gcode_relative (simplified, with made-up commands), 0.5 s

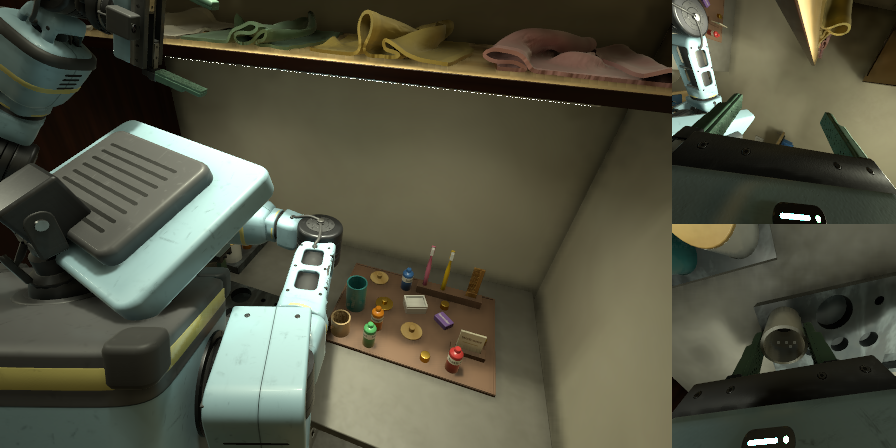R 502 -10 75, 0 0 -100, -35 -94 0, 54. L 355 -129 647, -22 -92 -32, -4 -31 95, 110. Base. Camera -203 -317 734, 82 -2 -57, 0 -100 3

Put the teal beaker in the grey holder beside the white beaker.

T1 G91 G1 X0.0 Y0.0 Z1.9 A0.0 B0.0 C0.0 S68.6
